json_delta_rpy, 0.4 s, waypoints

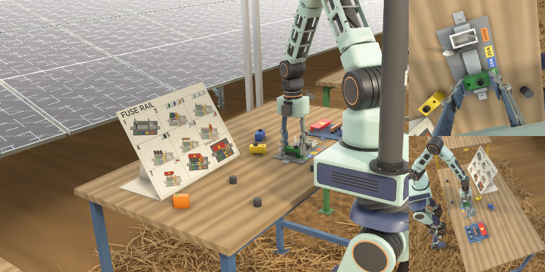R 383 -201 888, 0 0 -100, -100 -1 0, 57. Base. Camera -459 1144 1491, 65 -69 -32, -74 -66 -8

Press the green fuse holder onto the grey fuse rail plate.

{"arm": {"position": {"x": 0.3, "y": 0.9, "z": 1.0}, "rotation": {"roll": 0.1, "pitch": -0.1, "yaw": -0.2}, "grip": 0.49}, "base": {"forward": -0.1, "left": 0.0, "turn_left": 0.0}}
